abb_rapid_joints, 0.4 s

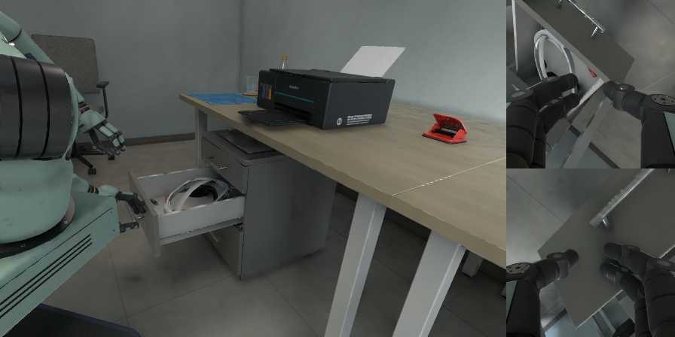R joints -58 96 -26 100 -101 36 135, 557 -18 96, 60 -39 -69, 79 17 59, 31, tips 0 -28 176, 15 27 178, -15 24 177. L joints 5 62 -12 73 21 51 -146, 744 187 256, 16 -52 -84, 14 85 -50, 32, tips 0 28 177, 15 -26 178, -15 -27 178. Torso joints 294. Camera -209 -575 673, 91 18 -38, 22 -97 7
T_ROB_R: MoveAbsJ [-57.7,95.8,-26.3,100.2,-100.9,35.6,134.9], vmax, fine, tool0;
T_ROB_R: g_MoveTo 30.8;
T_ROB_R: Set_thumb [0.0,-28.0,176.4];
T_ROB_R: Set_index [15.2,26.5,178.0];
T_ROB_R: Set_middle [-15.2,24.1,177.4];
T_ROB_L: MoveAbsJ [5.3,61.7,-11.8,72.8,21.5,51.2,-146.1], vmax, fine, tool0;
T_ROB_L: g_MoveTo 32.3;
T_ROB_L: Set_thumb [0.0,28.3,176.6];
T_ROB_L: Set_index [15.2,-26.2,177.9];
T_ROB_L: Set_middle [-15.2,-26.8,178.2];
Set_torso [294.1];

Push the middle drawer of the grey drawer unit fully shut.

T_ROB_R: MoveAbsJ [-50.6,98.3,-34.1,97.5,-113.8,33.4,143.5], vmax, fine, tool0;
T_ROB_R: g_MoveTo 34.6;
T_ROB_R: Set_thumb [0.0,-28.1,176.1];
T_ROB_R: Set_index [15.2,26.6,177.9];
T_ROB_R: Set_middle [-15.2,31.5,179.5];
T_ROB_L: MoveAbsJ [4.2,61.9,-13.8,72.9,23.6,51.9,-147.5], vmax, fine, tool0;
T_ROB_L: g_MoveTo 32.8;
T_ROB_L: Set_thumb [0.0,28.3,176.7];
T_ROB_L: Set_index [15.2,-25.8,177.9];
T_ROB_L: Set_middle [-15.2,-27.3,178.1];
